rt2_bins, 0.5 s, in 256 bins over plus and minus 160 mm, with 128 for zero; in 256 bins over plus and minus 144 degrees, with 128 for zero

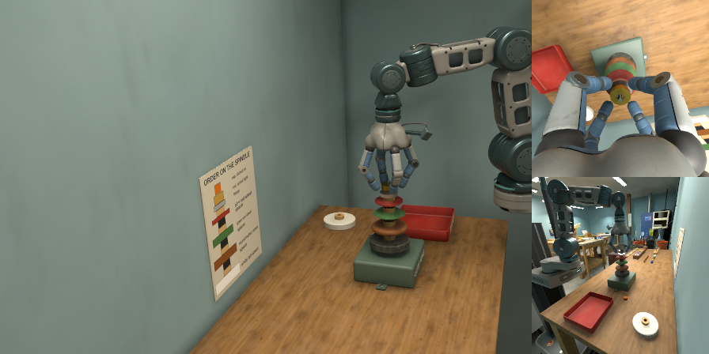R 513 171 242, 1 0 -100, 86 52 0, 45, tips 0 -32 157, 32 0 158, 0 32 157, -32 0 157. Base. Camera 217 1485 724, 41 -86 -32, -91 -41 -8

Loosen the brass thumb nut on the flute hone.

0 128 128 128 128 128 72 184 128 128 128 128 128 128 128 128 128 128 128 128 128 128 128
